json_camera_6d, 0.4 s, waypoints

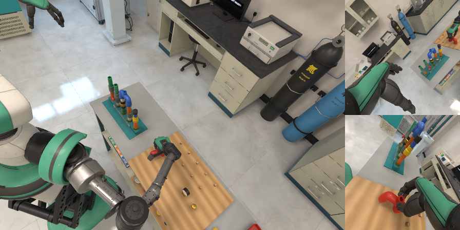R -79 196 1079, -15 55 82, -38 -80 46, 15, tips 16 31 124, 24 61 125, 6 62 125, -10 40 62, -21 39 56. L -549 -394 836, -15 56 82, -91 24 -33, 96, tips 15 12 123, 21 -106 124, 4 -106 125, -13 -107 122, -28 -104 102. Base. Camera 1111, 15 -56 -82
{"right": {"position": [-0.079, 0.196, 1.079], "rotation": [-0.912, 0.248, -0.327, -0.384, -0.798, 0.465], "gripper": 0.015, "thumb": [0.016, 0.031, 0.124], "index": [0.024, 0.061, 0.125], "middle": [0.006, 0.062, 0.125], "ring": [-0.010, 0.040, 0.062], "little": [-0.021, 0.039, 0.056]}, "left": {"position": [-0.549, -0.394, 0.836], "rotation": [0.379, 0.796, -0.471, -0.913, 0.240, -0.328], "gripper": 0.096, "thumb": [0.015, 0.012, 0.123], "index": [0.021, -0.106, 0.124], "middle": [0.004, -0.106, 0.125], "ring": [-0.013, -0.107, 0.122], "little": [-0.028, -0.104, 0.102]}, "base": [0.000, 0.000, 0.000]}

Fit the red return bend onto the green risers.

{"right": {"position": [-0.079, 0.114, 1.080], "rotation": [-0.952, 0.148, -0.267, -0.268, -0.822, 0.503], "gripper": 0.000, "thumb": [0.016, 0.042, 0.121], "index": [0.023, 0.054, 0.123], "middle": [0.006, 0.056, 0.123], "ring": [-0.010, 0.041, 0.058], "little": [-0.021, 0.040, 0.053]}, "left": {"position": [-0.550, -0.394, 0.836], "rotation": [0.379, 0.796, -0.472, -0.914, 0.240, -0.328], "gripper": 0.096, "thumb": [0.015, 0.012, 0.123], "index": [0.021, -0.106, 0.124], "middle": [0.004, -0.106, 0.125], "ring": [-0.013, -0.107, 0.122], "little": [-0.028, -0.104, 0.102]}, "base": [0.000, 0.000, 0.000]}
